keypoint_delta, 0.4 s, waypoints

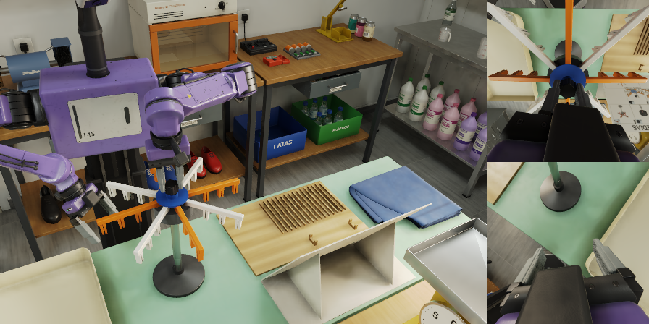R -361 876 847, 53 83 -17, -32 1 -95, 94. L -152 657 783, 0 100 0, 95 0 30, 31. Base. Camera 1006, 2 60 80, 100 -3 0

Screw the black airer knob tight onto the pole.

R500500501501500499500500499 L501501500467500472535500529 B500500501
